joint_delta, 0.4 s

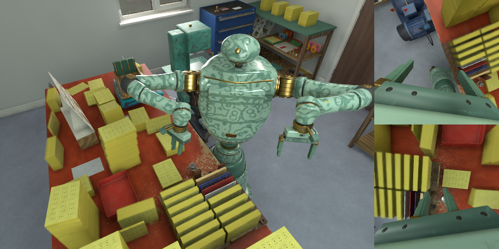R joints 121 58 -115 134 117 -101 142, 378 -258 329, 20 -14 -97, -59 -81 0, 33. L joints 122 60 -99 126 130 -107 100, 408 247 412, 24 0 -97, 1 -100 0, 110. Torso joints 387. Base. Camera 1068 -54 1156, -72 -15 -68, -17 98 -4

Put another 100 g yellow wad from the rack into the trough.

R482496499484487513496500 L500498500499500500501500
